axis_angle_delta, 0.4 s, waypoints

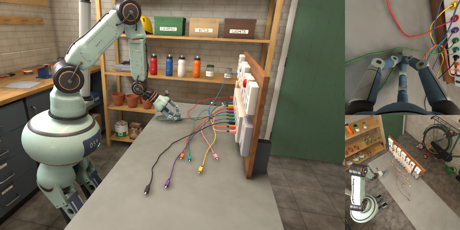R 414 261 27, 77 15 -62, 48 -78 39, 0, tips 0 -10 147, 2 2 146, -10 7 147. Base. Camera 621 -855 477, -19 91 -36, 98 22 3

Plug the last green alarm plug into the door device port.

position: -0.7 -1.5 -0.2; gripper: 0.0; thumb: 0.0 0.4 -0.2; index: -0.3 -0.3 -0.2; middle: 0.5 -0.4 -0.3
base: 0.0 0.0 0.0
